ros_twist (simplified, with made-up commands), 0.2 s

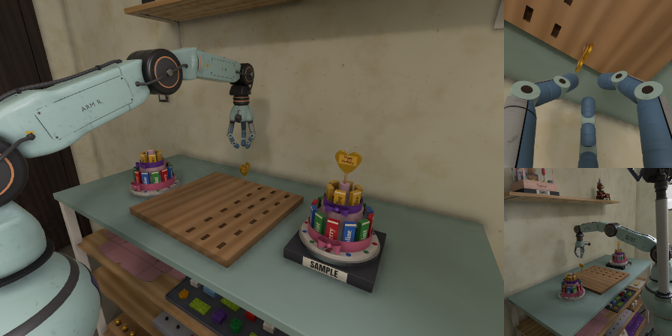R 693 -11 1043, 2 0 -100, 4 100 0, 26, tips 0 -21 147, 18 11 146, -18 11 147. Base. Camera -73 -555 1286, 79 51 -34, 55 -84 0

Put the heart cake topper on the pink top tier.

twist: {linear: {x: 0.009, y: -0.013, z: -0.132}, angular: {x: -0.03, y: -0.01, z: -0.06}}
gripper: {position: 0.027}
thumb: {thumb_x: 0.000, thumb_y: 0.000, thumb_z: 0.000}
index: {index_x: 0.000, index_y: 0.000, index_z: 0.000}
middle: {middle_x: 0.000, middle_y: 0.000, middle_z: 0.000}
cmd_vel: {linear: {x: 0.000, y: 0.000}, angular: {z: 0.00}}
